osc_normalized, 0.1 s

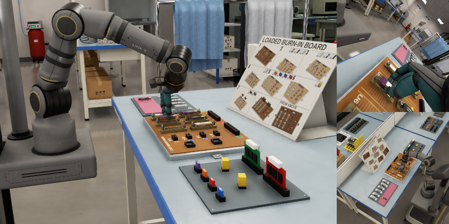R 409 -68 849, 0 0 -100, 1 100 0, 10, tips 13 27 104, 18 50 105, 3 51 106. Base. Camera 119 -1230 1185, 24 94 -26, 97 -25 -3

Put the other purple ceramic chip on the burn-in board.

[-0.001, -0.003, -0.016, 0.007, -0.002, 0.000, 1.00, 0.000, 0.000, 0.000, 0.000, 0.000, 0.000, 0.000, 0.000, 0.000, 0.000, 0.000, 0.000]
